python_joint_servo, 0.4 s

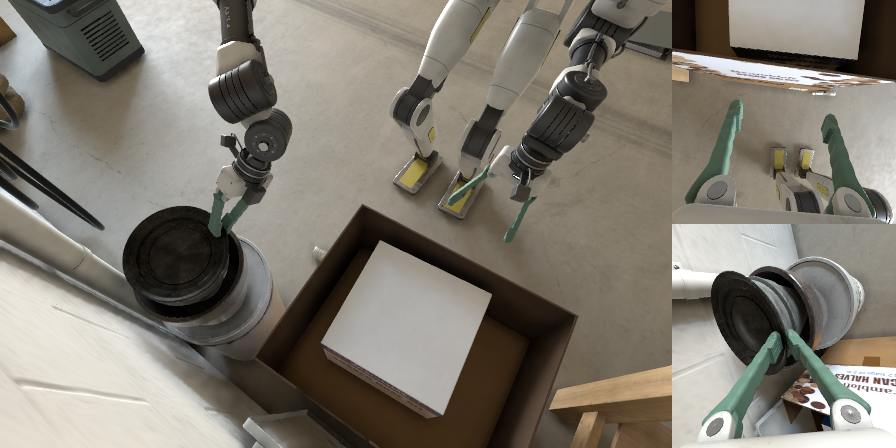R joints 99 16 -86 64 -49 -56 38, 786 -213 610, 57 -27 -77, -78 11 -62, 7. L joints 16 -10 1 124 -5 -85 -1, 434 220 574, 31 -13 -94, -2 -99 13, 124. Torso joints 281. Camera 928 238 1311, -36 -32 -88, -59 81 -5
right.servo_j([1.728, 0.286, -1.495, 1.111, -0.850, -0.983, 0.662])
right.gripper.move(0.007)
left.servo_j([0.284, -0.175, 0.017, 2.159, -0.081, -1.488, -0.020])
left.gripper.move(0.124)
torso.move(0.281)

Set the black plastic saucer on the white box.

right.servo_j([1.732, 0.292, -1.455, 1.143, -0.908, -1.010, 0.687])
right.gripper.move(0.000)
left.servo_j([0.283, -0.175, 0.018, 2.159, -0.081, -1.488, -0.021])
